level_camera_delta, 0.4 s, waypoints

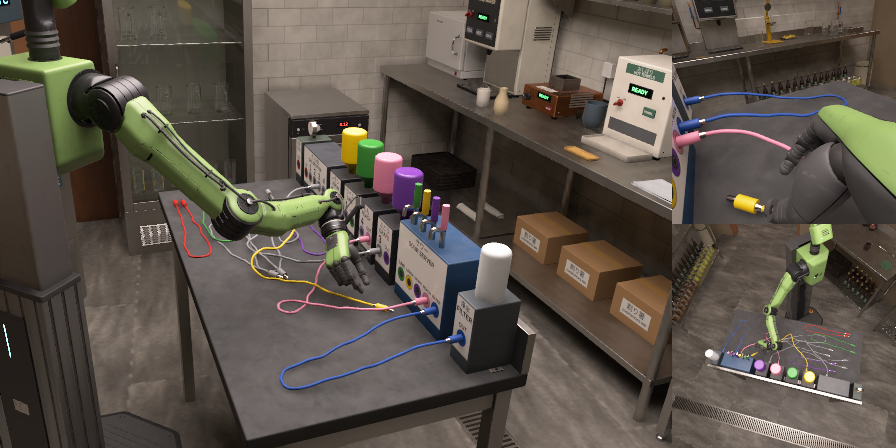R 91 784 1343, 58 77 -28, -34 -9 -94, 17, tips 15 25 124, 15 69 125, 6 44 75, -10 40 66. Base. Camera 845, 2 42 91, 100 -4 0

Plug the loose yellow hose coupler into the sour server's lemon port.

R536498487503499498501t500499500i500501500m500500500r500500500 B500500500
